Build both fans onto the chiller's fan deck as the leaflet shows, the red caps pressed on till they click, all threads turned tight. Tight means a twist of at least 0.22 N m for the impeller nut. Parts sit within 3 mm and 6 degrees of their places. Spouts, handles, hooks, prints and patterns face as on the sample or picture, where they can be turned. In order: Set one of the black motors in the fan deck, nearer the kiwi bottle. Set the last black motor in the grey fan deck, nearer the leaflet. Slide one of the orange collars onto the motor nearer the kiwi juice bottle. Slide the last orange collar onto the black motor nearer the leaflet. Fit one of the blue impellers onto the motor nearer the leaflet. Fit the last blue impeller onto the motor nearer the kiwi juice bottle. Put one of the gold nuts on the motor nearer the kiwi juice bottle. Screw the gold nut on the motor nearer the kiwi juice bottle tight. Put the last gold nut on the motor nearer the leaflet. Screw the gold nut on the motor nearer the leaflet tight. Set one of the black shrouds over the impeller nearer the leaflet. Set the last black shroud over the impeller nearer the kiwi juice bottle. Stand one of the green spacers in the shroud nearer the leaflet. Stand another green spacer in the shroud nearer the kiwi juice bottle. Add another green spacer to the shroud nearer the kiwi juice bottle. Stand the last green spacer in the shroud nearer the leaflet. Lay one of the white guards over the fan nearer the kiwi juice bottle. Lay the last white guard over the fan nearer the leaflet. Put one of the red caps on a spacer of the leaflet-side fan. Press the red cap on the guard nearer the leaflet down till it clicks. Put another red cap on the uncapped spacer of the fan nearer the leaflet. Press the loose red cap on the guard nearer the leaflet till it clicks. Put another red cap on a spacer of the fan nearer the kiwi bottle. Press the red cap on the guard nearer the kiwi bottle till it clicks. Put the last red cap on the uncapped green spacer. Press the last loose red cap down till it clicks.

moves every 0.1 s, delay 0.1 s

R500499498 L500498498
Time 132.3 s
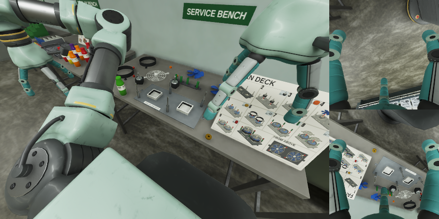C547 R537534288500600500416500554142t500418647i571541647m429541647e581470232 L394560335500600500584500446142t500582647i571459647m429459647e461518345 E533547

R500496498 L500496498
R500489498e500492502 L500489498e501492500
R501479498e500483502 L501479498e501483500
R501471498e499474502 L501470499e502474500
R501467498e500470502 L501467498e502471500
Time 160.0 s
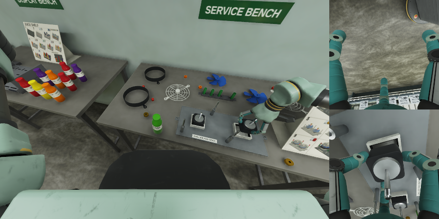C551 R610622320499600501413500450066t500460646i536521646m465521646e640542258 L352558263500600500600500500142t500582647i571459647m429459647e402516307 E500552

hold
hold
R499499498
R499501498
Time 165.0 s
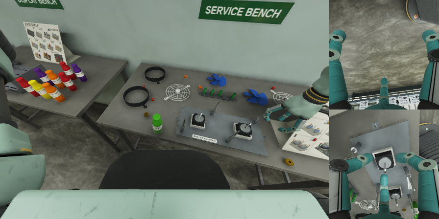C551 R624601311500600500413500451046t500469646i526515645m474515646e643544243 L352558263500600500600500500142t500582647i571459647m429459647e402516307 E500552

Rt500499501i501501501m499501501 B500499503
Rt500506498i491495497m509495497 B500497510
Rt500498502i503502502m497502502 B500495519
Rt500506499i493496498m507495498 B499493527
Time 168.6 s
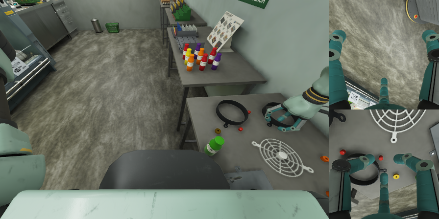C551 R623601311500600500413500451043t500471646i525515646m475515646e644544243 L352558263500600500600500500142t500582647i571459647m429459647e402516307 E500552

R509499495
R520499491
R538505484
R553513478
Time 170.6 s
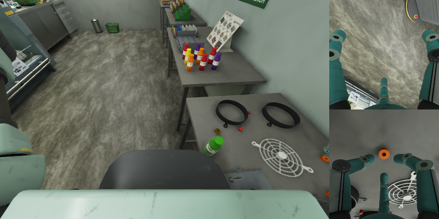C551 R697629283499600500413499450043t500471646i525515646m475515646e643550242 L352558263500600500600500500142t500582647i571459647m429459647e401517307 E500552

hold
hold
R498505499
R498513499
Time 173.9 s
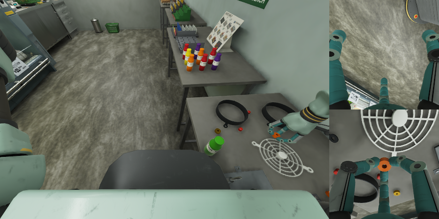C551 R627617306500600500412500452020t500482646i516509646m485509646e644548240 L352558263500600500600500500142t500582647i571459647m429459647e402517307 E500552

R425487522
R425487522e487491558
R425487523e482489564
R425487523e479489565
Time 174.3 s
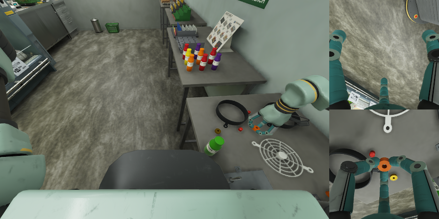C551 R607614312500600500412500452020t500482646i516509646m485509646e642547252 L352558263500600500600500500142t500582647i571459647m429459647e402517307 E500552

R425488523501501500500e473491568
R425488523e468492568
R425488523e464494567
R433490520e464494559
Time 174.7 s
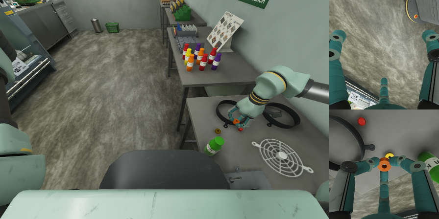C551 R584611320501600500412501453020t500482646i516509646m485509646e635544272 L352558263500600500600500500142t500582647i571459647m429459647e402517307 E500552

R445492516500500501500
R463494510
R480496505
hold
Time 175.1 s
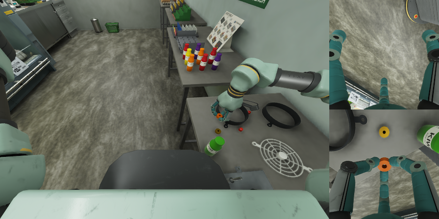C551 R565608326500600500412500453020t500482646i516509646m485509646e624542289 L352558263500600500600500500142t500582647i571459647m429459647e402516306 E500552

hold
hold
hold
hold
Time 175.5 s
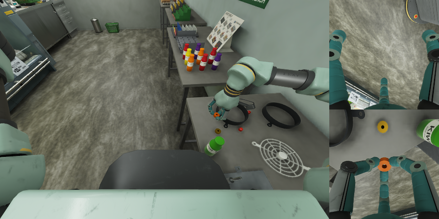C551 R564607326500600500412500453020t500482646i516509646m485509646e623542289 L352558263500600500600500500142t500582647i571459647m429459647e402516307 E500552

hold
hold
R501499499
Rm513494494
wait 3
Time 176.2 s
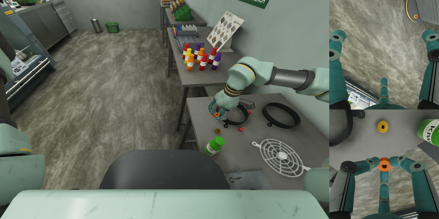C551 R564607326500600500412500453020t500482646i516509646m485509646e624542289 L352558263500600500600500500142t500582647i571459647m429459647e402516307 E500552

B500501496
B500502489
B499504479
B499507469
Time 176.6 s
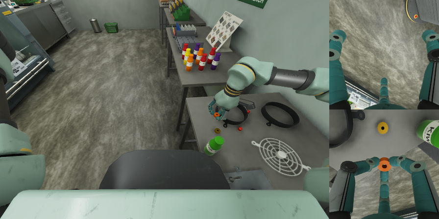C551 R564608326500600500412500453020t500482646i516509646m485509646e624542288 L352558263500600500600500500142t500582647i571459647m429459647e403516307 E500552

B498509459
B498510450
B498511442
B498513435
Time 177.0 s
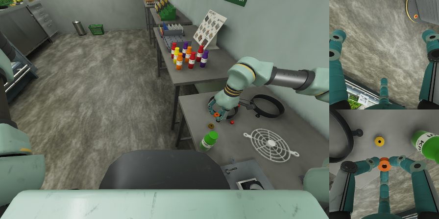C551 R564607326500600500412500453020t500482646i516509646m485509646e625542286 L352558263500600500600500500142t500582647i571459647m429459647e403516309 E500552

B498515429
B498516424
R500499499 B498517420
B498517418
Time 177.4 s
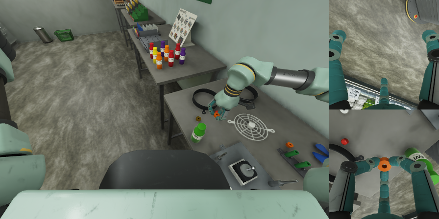C551 R564608326500600500412500453020t500482646i516509646m485509646e623542289 L352558263500600500600500500142t500582647i571459647m429459647e402516307 E500552

B498517416
B498517415
B497517416
B497517418
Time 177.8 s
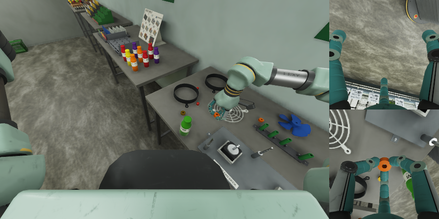C551 R564608326500600500412500453020t500482646i516509646m485509646e624542289 L352558263500600500600500500142t500582647i571459647m429459647e402516307 E500552

B498517422
B498516426
B498514432
B498512438
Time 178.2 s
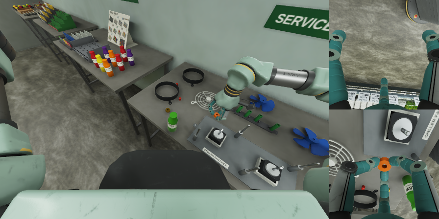C551 R564608326500600500412500453020t500482646i516509646m485509646e624542289 L352558263500600500600500500142t500582647i571459647m429459647e402516307 E500552

Ri486493493m511493494 B499511445
B499510453
B499508463
B499506472
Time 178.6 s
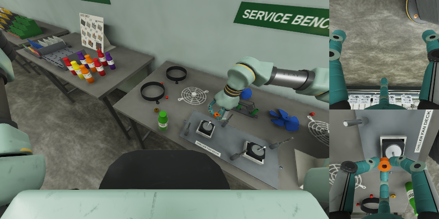C551 R564608326500600500412500453020t500482646i516509646m485509646e624542289 L352558263500600500600500500142t500582647i571459647m429459647e402517307 E500552

B499503482
hold
hold
hold
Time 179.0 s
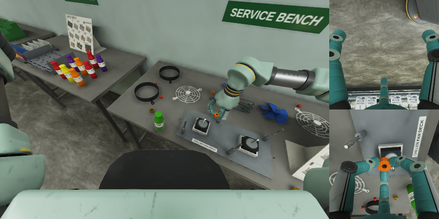C551 R564607326500600500412500453020t500482646i516509646m485509646e624542289 L352558263500600500600500500142t500582647i571459647m429459647e402516307 E500552

hold
hold
Rm512495494
hold
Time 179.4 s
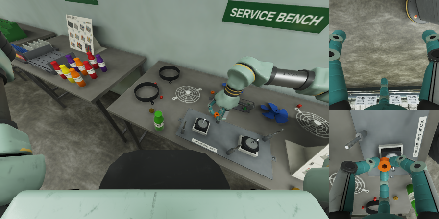C551 R564608326500600500412500453020t500482646i516509646m485509646e624542289 L352558263500600500600500500142t500582647i571459647m429459647e402516306 E500552

hold
R490496499
R479494499
R468493499
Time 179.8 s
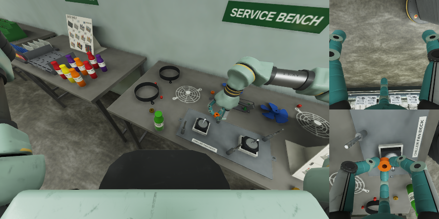C551 R563607327500600500412500453020t500482646i516509646m485510646e622542291 L352558263500600500600500500142t500582647i571459647m429459647e402516307 E500552

R464494498499500500500
R471495498
hold
hold
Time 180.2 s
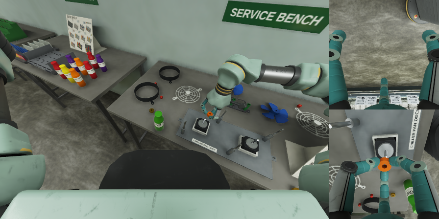C551 R553606326500600499412500453020t500482646i516509646m485510646e616541297 L352558263500600500600500500142t500582647i571459647m429459647e402516306 E500552

hold
hold
hold
R501500499
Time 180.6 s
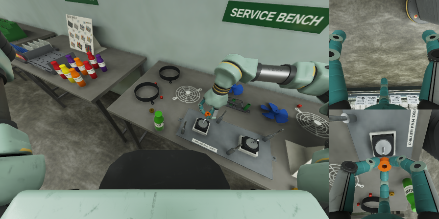C551 R552606326500600499412500453020t500482646i516509646m485510646e616541298 L352558263500600500600500500142t500582647i571459647m429459647e402516306 E500552

R501502500
R501504500
R501506500
R501507499501500500500
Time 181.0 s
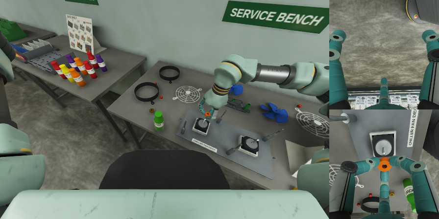C551 R552606326500600499412500453020t500482646i516509646m485510646e616542297 L352558263500600500600500500142t500582647i571459647m429459647e402516306 E500552

R501507499
R502507499
R502506499
R502507499
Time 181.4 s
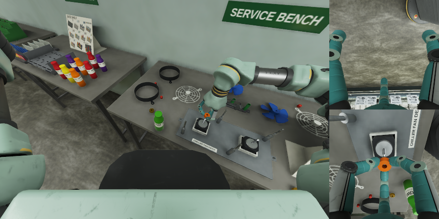C551 R552609327500600500412500453020t500482646i516509646m485510646e616543297 L352558263500600500600500500142t500582647i571459647m429459647e402516306 E500552

R501507499
R501507499
R501507499
R500507499
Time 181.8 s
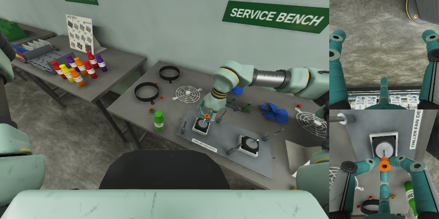C551 R552611327500600500412500453020t500482646i516509646m485510646e616545297 L352558263500600500600500500142t500582647i571459647m429459647e402516306 E500552

R500507499
R500507499
R501506499
hold
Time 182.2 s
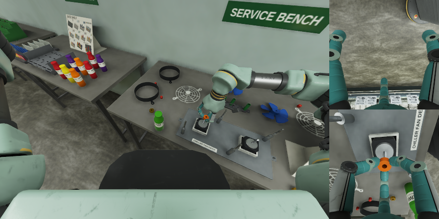C551 R552614327500600500412500453020t500482646i516509646m485510646e616546298 L352558263500600500600500500142t500582647i571459647m429459647e402516306 E500552

hold
hold
hold
R500505499
R500512499
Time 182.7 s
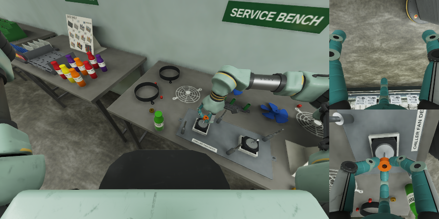C551 R553615327500600500412500453020t500482646i516509646m485510646e616547298 L352558263500600500600500500142t500582647i571459647m429459647e402516306 E500552

R500520499
R501524499
R501522499
R501518499
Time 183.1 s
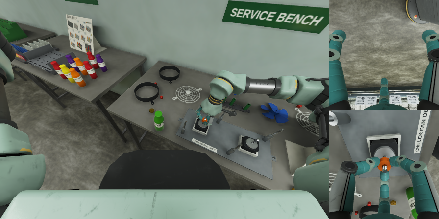C551 R552622327500600500412500453020t500483646i516509646m485510646e616551298 L352558263500600500600500500142t500582647i571459647m429459647e402516306 E500552

R501512499
R501507499t501507497i489494495m509495496
R500504499t500502499i496498499m503498499
R500503499t500499500i501500500m499500500
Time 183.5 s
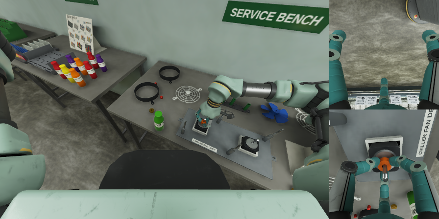C551 R553625327500600500412500453021t500482646i516510646m485510646e616553298 L352558263500600500600500500142t500582647i571459647m429459647e402516307 E500552

Rt500498500i502501500m498501500
Rt500497500i503502500m497502500
Rt500496500i504502500m496502500
Rt500490500i508505500m492505500
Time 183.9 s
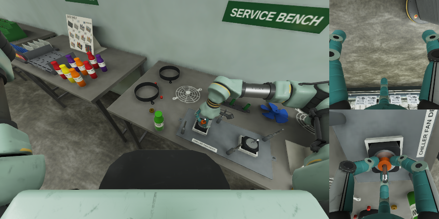C551 R552626327500600500412500453025t500480646i518511646m483511646e615553298 L352558263500600500600500500142t500582647i571459647m429459647e402516307 E500552

Rt500489500i509505500m490505500
Rt500491501i509505501m490505501
Rt500498500i508505501m496502500
Ri503502501m500500501
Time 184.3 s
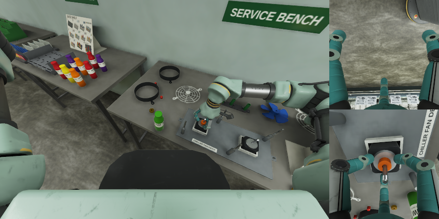C551 R552626327500600500412500453047t500469646i528516646m473516646e615553298 L352558263500600500600500500142t500582647i571459647m429459647e402516306 E500552

R501492498t500502500i498499500m502499500
R501481498
R501466499i497498500
R501454499500499500500
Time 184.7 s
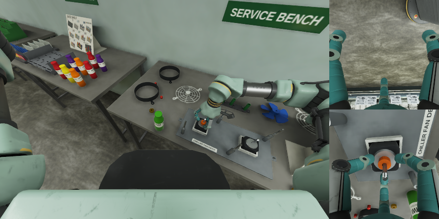C551 R552623327500600500412500453044t500471646i527515646m474515646e616552298 L352558263500600500600500500142t500582647i571459647m429459647e402516306 E500552

R504450501500494500500e502466498
R508453502500486500500e504467495
R513460504500475500500
R518468506500466500500
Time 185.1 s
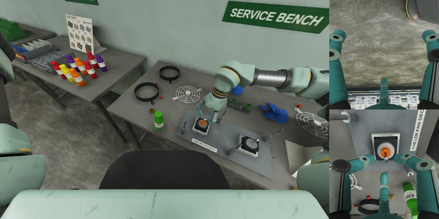C551 R554608328500600500418500443043t500471646i526515646m474515646e617541296 L352558263500600500600500500142t500582647i571459647m429459647e402516307 E500552

R522474508500460500500
R523480509500457500500
R521485508500461500500
R517490506500469500500
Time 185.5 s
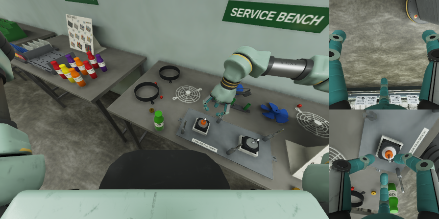C551 R560601330500600500444500417043t500471646i526515646m474515646e619536293 L352558263500600500600500500142t500582647i571459647m429459647e402516306 E500552

R512493504500479500500
hold
hold
hold
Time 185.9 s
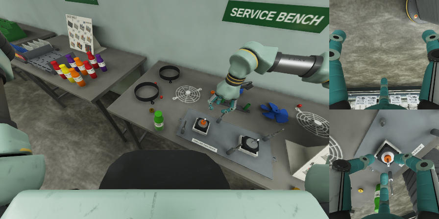C551 R563599332500600500465500406043t500471646i526515646m474515646e621534291 L352558263500600500600500500142t500582647i571459647m429459647e402516306 E500552

hold
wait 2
B500500496
B500500490
B501500483
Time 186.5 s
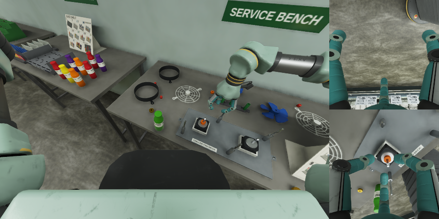C551 R564599332500600500465500406043t500471646i526515646m474515646e621534291 L352558263500600500600500500142t500582647i571459647m429459647e402516306 E500552

B502500476
B502500468
B502501461
B502501455
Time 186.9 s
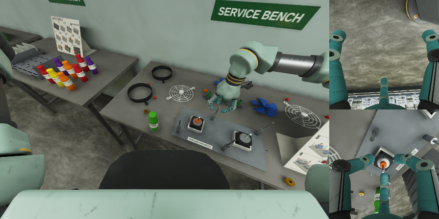C551 R564599332500600500465500406043t500471646i526515646m474515646e620534293 L352558263500600500600500500142t500582647i571459647m429459647e401516305 E500552

B503501449
B503500442
B503500437
B503500432
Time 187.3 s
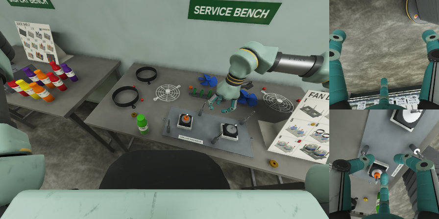C551 R564599332500600500465500406043t500471646i526515646m474515646e621534291 L352558263500600500600500500142t500582647i571459647m429459647e402516306 E500552

B504501428
B504501423
B504501420
B504500417
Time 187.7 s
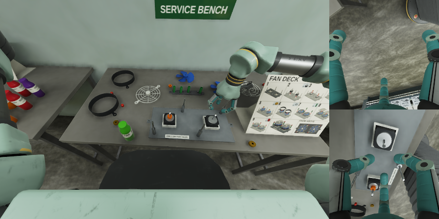C551 R564599332500600500465500406043t500471646i526515646m474515646e619534294 L352558263500600500600500500142t500582647i571459647m429459647e400516303 E500552

B505500415
B505500413
B504501412
B504501412
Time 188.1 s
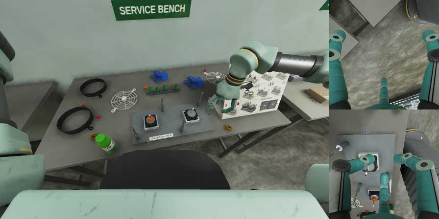C551 R564599332500600500465500406043t500471646i526515646m474515646e619534294 L352558263500600500600500500142t500582647i571459647m429459647e399516303 E500552

B504501412
B505501413
B505501414
B505500416
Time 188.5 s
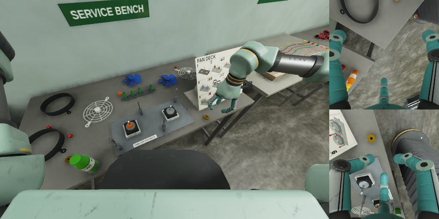C551 R564599332500600500465500406043t500471646i526515646m474515646e619534294 L352558263500600500600500500142t500582647i571459647m429459647e400516303 E500552

B504500419
B504500422
B503501426
B503501430
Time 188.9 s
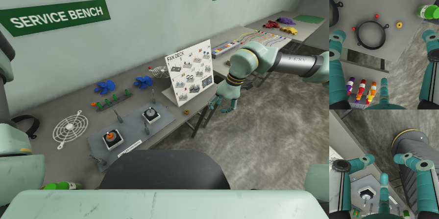C552 R564599332500600500465500406043t500471646i526515646m474515646e619534294 L352558263500600500600500500142t500582647i571459647m429459647e400516303 E500552

B503501435
B503500440
B503500446
B503501453
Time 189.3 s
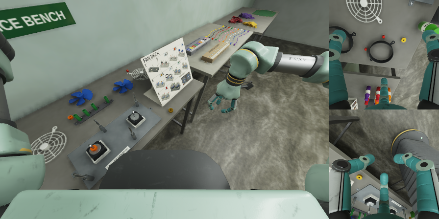C551 R564599332500600500465500406043t500471646i526515646m474515646e621534291 L352558263500600500600500500142t500582647i571459647m429459647e402516306 E500552

B503501459
B502500465
B501500472
B501500480
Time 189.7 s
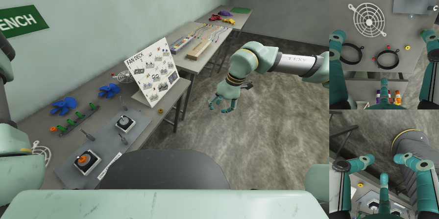C552 R564599332500600500465500406043t500471646i526515646m474515646e620534292 L352558263500600500600500500142t500582647i571459647m429459647e401516305 E500552

B500500487
hold
hold
hold
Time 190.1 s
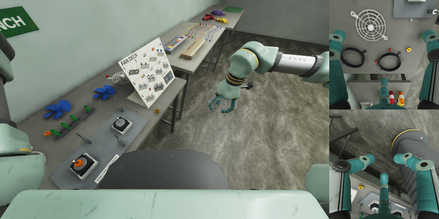C551 R563599332500600500465500406043t500471646i526515646m474515646e621534291 L352558263500600500600500500142t500582647i571459647m429459647e402516306 E500552

hold
hold
hold
hold
hold
